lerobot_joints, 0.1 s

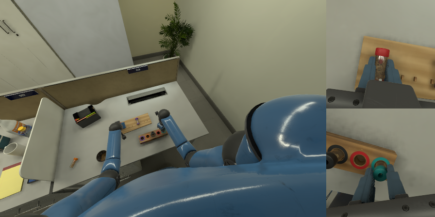R joints -9 3 91 0 -94 162, 451 -154 75, 0 1 -100, 46 -89 -1, 26. L joints -6 12 69 -6 -50 12, 610 174 44, 51 3 -86, 6 -100 0, 22. Torso joints 758. Base. Camera 98 -24 923, 53 -19 -83, -33 -94 0
{"right_j1.pos": -9.3, "right_j2.pos": 3.0, "right_j3.pos": 91.2, "right_j4.pos": 0.3, "right_j5.pos": -94.2, "right_j6.pos": 161.9, "right_grip.pos": 27, "left_j1.pos": -6.5, "left_j2.pos": 11.9, "left_j3.pos": 68.5, "left_j4.pos": -6.3, "left_j5.pos": -50.0, "left_j6.pos": 12.5, "left_grip.pos": 23, "t1.pos": 758.2, "forward.pos": 0.0, "left.pos": 0.0, "turn_left.pos": 0.0}

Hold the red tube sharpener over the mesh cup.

{"right_j1.pos": -9.4, "right_j2.pos": 2.9, "right_j3.pos": 91.3, "right_j4.pos": 0.3, "right_j5.pos": -94.1, "right_j6.pos": 162.0, "right_grip.pos": 38, "left_j1.pos": -1.9, "left_j2.pos": 3.3, "left_j3.pos": 82.9, "left_j4.pos": 3.0, "left_j5.pos": -47.7, "left_j6.pos": -2.8, "left_grip.pos": 15, "t1.pos": 758.1, "forward.pos": 0.0, "left.pos": 0.0, "turn_left.pos": 0.0}
